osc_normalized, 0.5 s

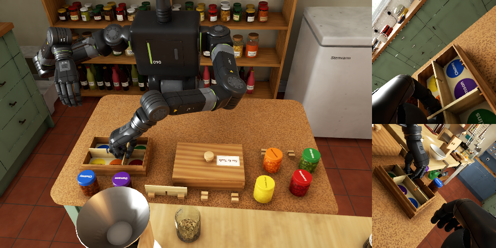R 420 -271 997, 13 6 -99, 92 38 14, 60, tips 14 9 124, 21 84 125, 4 84 125, -13 85 122, -28 87 109. L 600 -66 904, 14 -5 -99, -17 98 -7, 0, tips 15 -38 123, 22 -52 125, 8 -54 123, -10 -43 56, -22 -41 51. Base. Camera 1209 225 1590, -75 -10 -66, -11 99 -3

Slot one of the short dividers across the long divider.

[0.000, 0.000, 0.000, 0.000, 0.000, 0.000, -0.26, 0.000, 0.000, 0.000, 0.000, 0.000, 0.000, 0.000, 0.000, 0.000, 0.000, 0.000, 0.000, 0.000, 0.000, 0.000, 0.000, 0.004, 0.000, 0.000, 0.000, 0.000, 0.68, -0.005, 0.067, 0.003, 0.004, -0.083, 0.003, 0.003, -0.066, 0.003, 0.001, 0.011, 0.020, -0.004, -0.005, 0.009, 0.000, 0.000, 0.000]
